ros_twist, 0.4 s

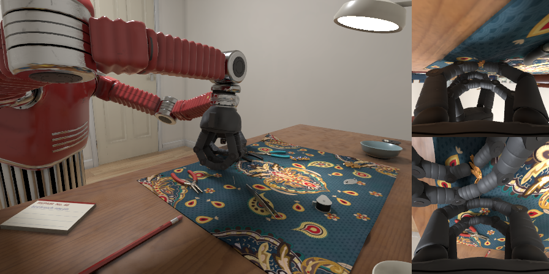R 623 -246 13, -6 -10 -99, 89 -46 -1, 0, tips 19 -5 132, 18 4 132, -18 5 133, -18 -6 133. L 647 -197 18, -3 -80 -60, 100 -4 0, 7, tips 18 12 131, 18 -11 131, -18 -5 131, -18 6 131. Camera 594 -757 222, 0 97 -25, 100 1 2

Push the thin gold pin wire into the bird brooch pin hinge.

right_twist: {linear: {x: 0.002, y: -0.001, z: -0.001}, angular: {x: -0.03, y: 0.01, z: 0.04}}
right_gripper: {position: 0.000}
right_thumb: {thumb_x: 0.000, thumb_y: 0.000, thumb_z: 0.000}
right_index: {index_x: 0.000, index_y: 0.000, index_z: 0.000}
right_middle: {middle_x: 0.000, middle_y: 0.000, middle_z: 0.000}
right_ring: {ring_x: 0.000, ring_y: 0.000, ring_z: 0.000}
left_twist: {linear: {x: 0.000, y: 0.000, z: 0.000}, angular: {x: 0.00, y: 0.00, z: 0.00}}
left_gripper: {position: 0.000}
left_thumb: {thumb_x: 0.000, thumb_y: 0.000, thumb_z: 0.000}
left_index: {index_x: 0.000, index_y: 0.000, index_z: 0.000}
left_middle: {middle_x: 0.000, middle_y: 0.000, middle_z: 0.000}
left_ring: {ring_x: 0.000, ring_y: 0.000, ring_z: 0.000}
